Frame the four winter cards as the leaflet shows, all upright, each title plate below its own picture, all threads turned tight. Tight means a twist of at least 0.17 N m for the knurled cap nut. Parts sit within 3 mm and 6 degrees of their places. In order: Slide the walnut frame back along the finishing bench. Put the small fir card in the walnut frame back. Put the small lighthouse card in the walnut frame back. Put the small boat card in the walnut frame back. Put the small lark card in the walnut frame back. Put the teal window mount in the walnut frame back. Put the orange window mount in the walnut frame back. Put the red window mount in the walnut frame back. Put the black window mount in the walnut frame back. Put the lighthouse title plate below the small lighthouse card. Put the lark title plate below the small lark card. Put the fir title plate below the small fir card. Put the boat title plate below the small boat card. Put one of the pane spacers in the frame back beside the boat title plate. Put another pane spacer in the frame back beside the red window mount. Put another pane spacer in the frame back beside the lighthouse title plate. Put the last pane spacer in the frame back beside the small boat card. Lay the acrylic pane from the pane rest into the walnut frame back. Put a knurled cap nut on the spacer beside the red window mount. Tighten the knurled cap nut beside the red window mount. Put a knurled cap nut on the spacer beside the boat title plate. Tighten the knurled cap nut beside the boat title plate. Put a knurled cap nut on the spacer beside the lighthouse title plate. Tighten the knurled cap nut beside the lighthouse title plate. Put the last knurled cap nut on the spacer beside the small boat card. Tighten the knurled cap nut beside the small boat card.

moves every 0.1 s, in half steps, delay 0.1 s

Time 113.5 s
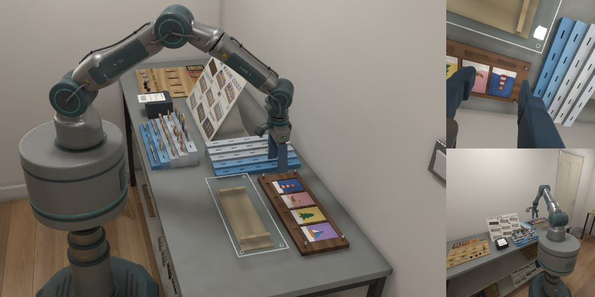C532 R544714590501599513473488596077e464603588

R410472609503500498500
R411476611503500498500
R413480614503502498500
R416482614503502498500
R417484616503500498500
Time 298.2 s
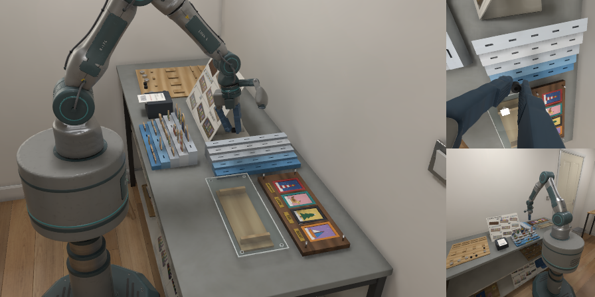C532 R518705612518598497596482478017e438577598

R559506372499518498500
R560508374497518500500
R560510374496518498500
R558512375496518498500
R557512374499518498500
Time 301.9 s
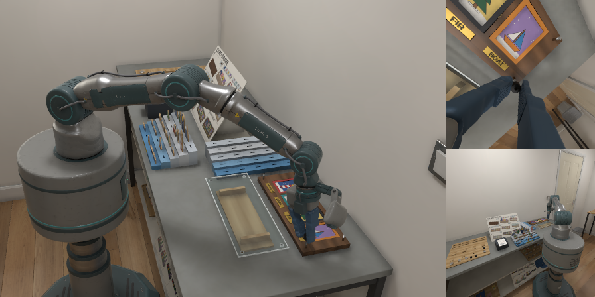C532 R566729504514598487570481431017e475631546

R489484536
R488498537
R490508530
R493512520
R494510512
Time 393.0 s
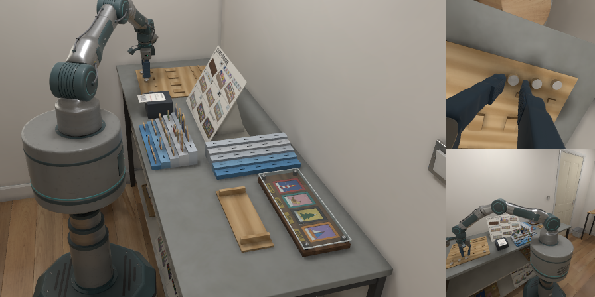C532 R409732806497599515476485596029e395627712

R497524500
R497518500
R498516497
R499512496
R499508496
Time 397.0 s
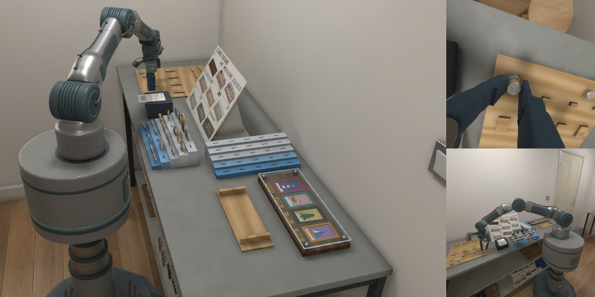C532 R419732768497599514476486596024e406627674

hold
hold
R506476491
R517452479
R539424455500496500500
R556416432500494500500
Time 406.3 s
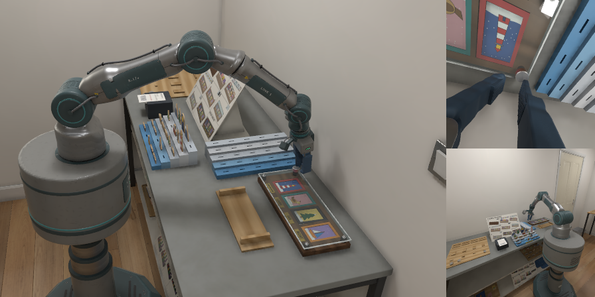C532 R575729601516596521467485593030e481621583

R487508477
R475508484
R469508496
R473508511
R480508523
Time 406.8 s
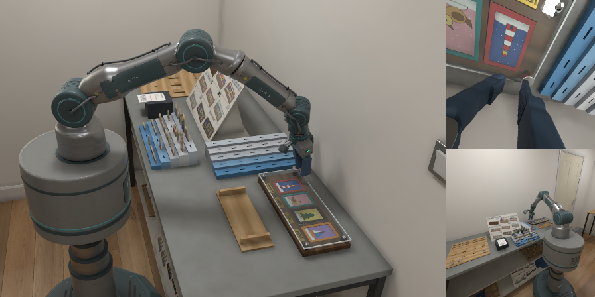C532 R573729597517596521467485593030e480618581

R493508528
R508508527
R521508517
R524508505
R520508490
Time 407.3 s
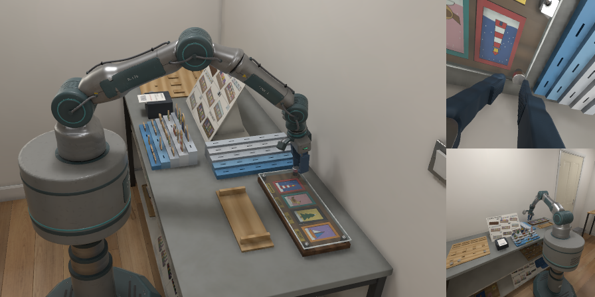C532 R573729602517596521468485593030e480619584

R513508478
R499508473
R486508475
R473508485
R468508497
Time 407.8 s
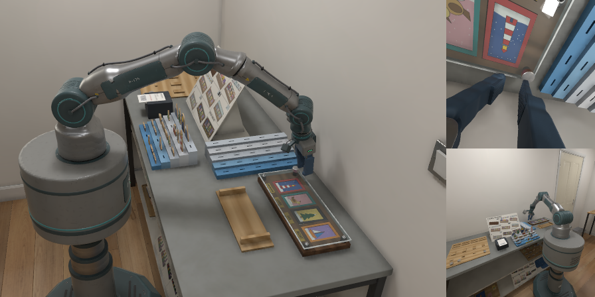C532 R575729598517596521467485593030e481621582

R471508512
R481508522
R495508526
R508508527
R519508518
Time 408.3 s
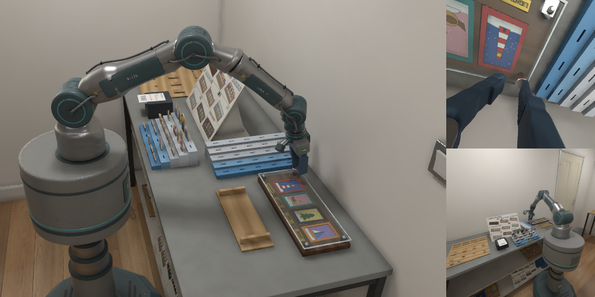C532 R571729600517596521467485593030e479617583

R524508505
R519508488
R513508478
R498508474
R486508475
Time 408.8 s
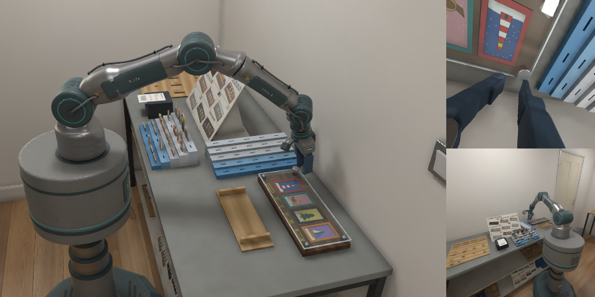C532 R576729600516596521467485593030e481622583

R475508484
R469508496
R471508512
R480508523
R493508528
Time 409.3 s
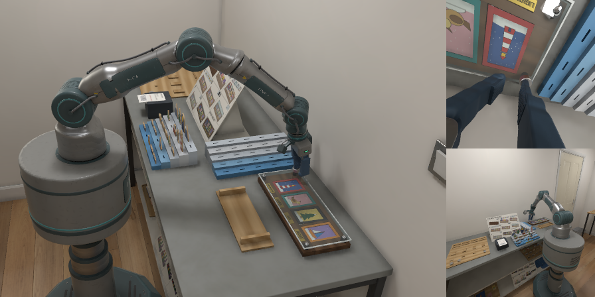C532 R572730598517596521467485593030e479617582

R508508527
R519508515
R525508503
R522508489
R513508478
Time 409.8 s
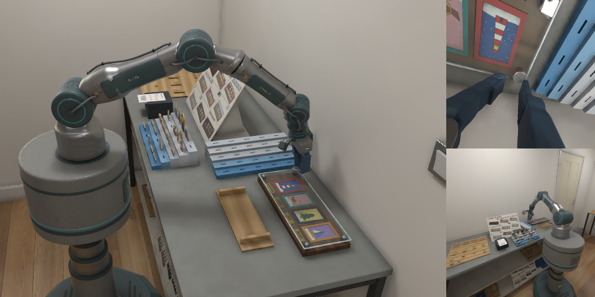C532 R574730602516596521467485593030e481620584

R498508474
R485508477
R473508485
R469508496
R473508511
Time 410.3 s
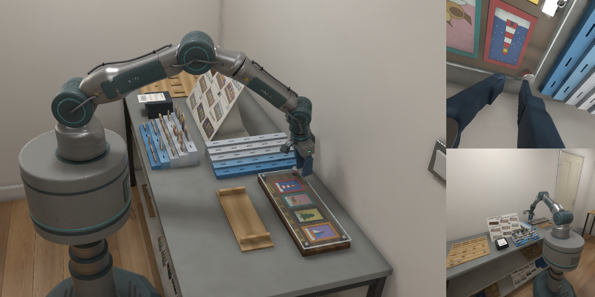C532 R574730597517596521467485593030e480620581

R481508522
R493508528
R508508527
R519508518
R524508505
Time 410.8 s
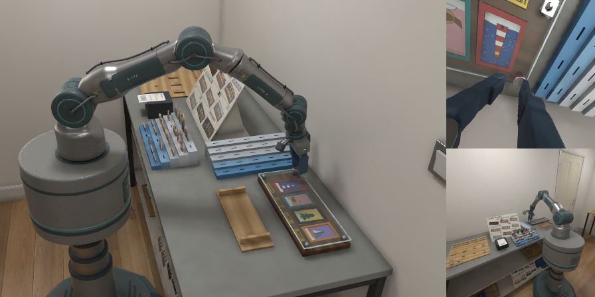C532 R572730601517596521467485593030e480618584

R520508490
R513508478
R498508474
R486508475
R475508484
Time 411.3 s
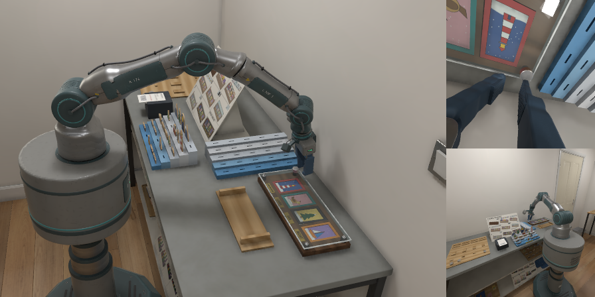C532 R576730599516596521467485593030e481622582

R469508496
R471508512
R480508523
R493508528
R508508527
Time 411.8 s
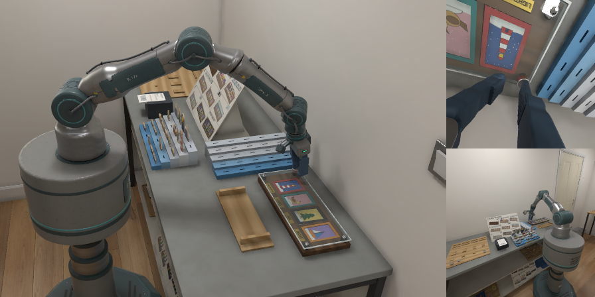C532 R571730599517596521467485593030e479617582

R519508515
R525508503
R522508489
R513508478
R498508474
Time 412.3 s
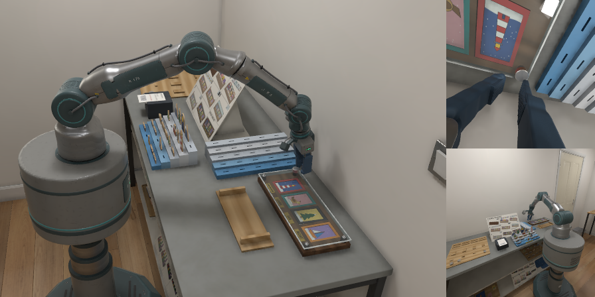C532 R575730601516596521467485593030e481622584

R486508475
R473508485
R469508496
R471508512
R481508522
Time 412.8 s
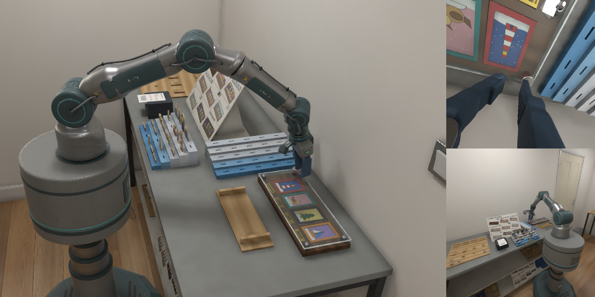C532 R573730597517596521467485593030e480619581

R493508528
R508508527
R518508517
R524508505
R522508489
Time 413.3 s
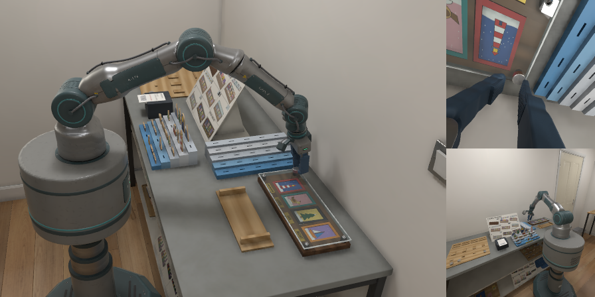C532 R573730602516596521467485593030e481621584

R514508479
R497508477
R485508481
R482508486
hold
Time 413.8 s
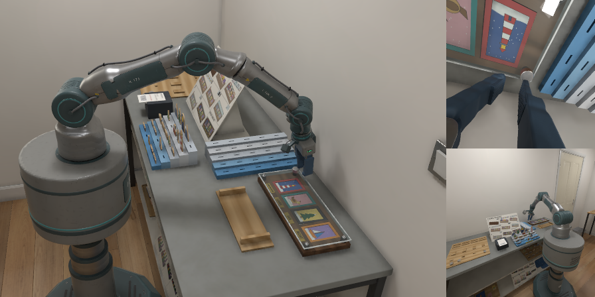C532 R575730599517596521467485593030e481621582

hold
hold
hold
R492498499498500504500
R488492504498498507500
R483492513495496516500
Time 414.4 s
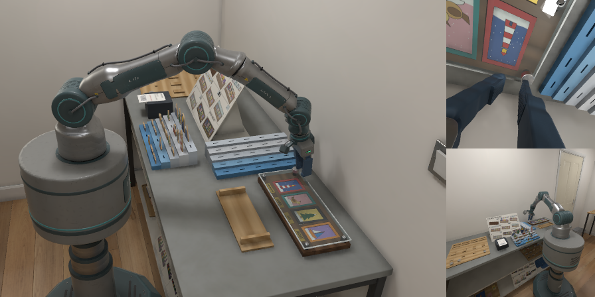C532 R574730598516596521468485593030e481620582

R476494521491496524500
R474500522489496528500
R477502520491496524500
R484510512494498515500
R489516506
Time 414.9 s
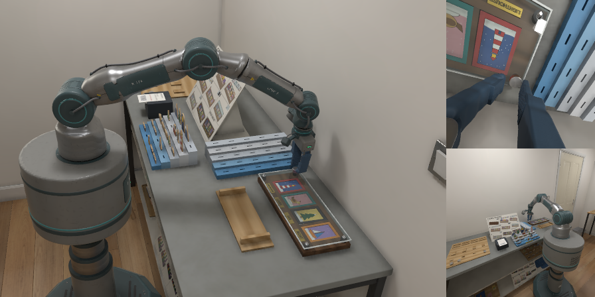C532 R569730602498599515468485593030e483627586

R494518502
R496512501
R497506500
hold
hold
